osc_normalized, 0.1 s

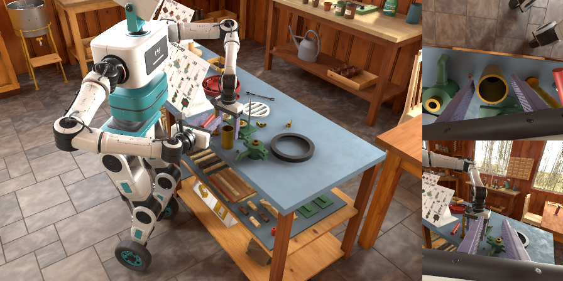R 443 -219 338, 16 98 -14, 99 -16 0, 40. L 422 78 75, 0 -1 -100, -92 40 0, 80. Base. Camera 785 -1251 1037, -26 77 -59, 95 31 -1

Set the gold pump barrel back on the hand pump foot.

[0.000, 0.000, 0.000, 0.000, 0.000, 0.000, 0.38, 0.000, 0.000, 0.000, 0.000, 0.000, 0.000, 0.38, 0.000, 0.000, 0.000]
